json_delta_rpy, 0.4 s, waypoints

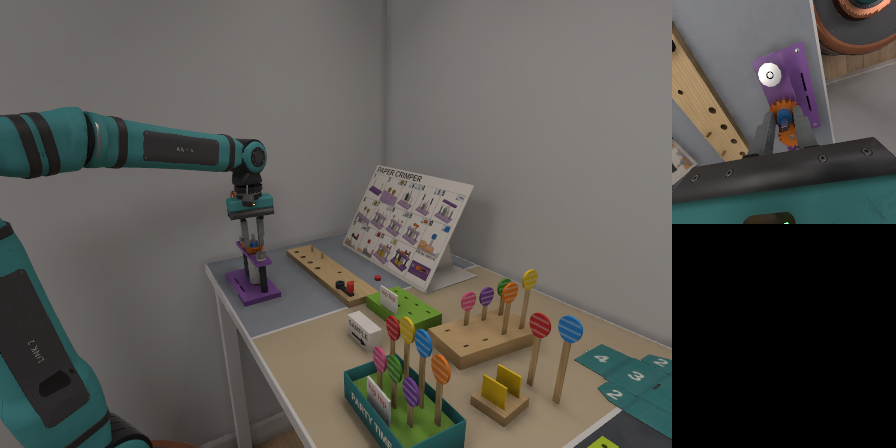R 510 71 935, 0 0 -100, -91 42 0, 26. Base. Camera -48 -721 1281, 71 63 -31, 66 -75 -4

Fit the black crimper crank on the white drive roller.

{"arm": {"position": {"x": 0.1, "y": 0.7, "z": 25.3}, "rotation": {"roll": 0.0, "pitch": -0.1, "yaw": 0.0}}}
